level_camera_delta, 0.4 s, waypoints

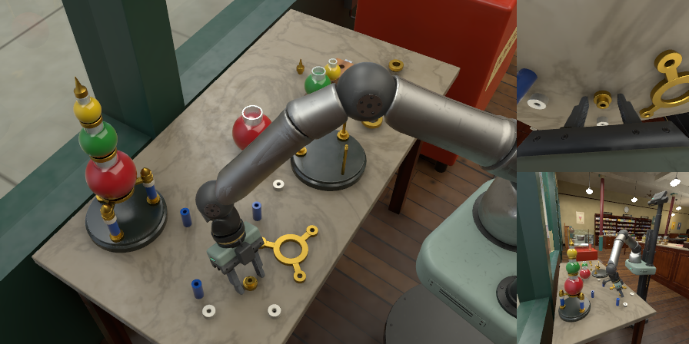R -50 1068 580, 27 91 -30, 74 0 67, 50. Base. Camera 1085, -2 77 64, 100 3 0

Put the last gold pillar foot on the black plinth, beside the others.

R500501500500500500460 B500500500
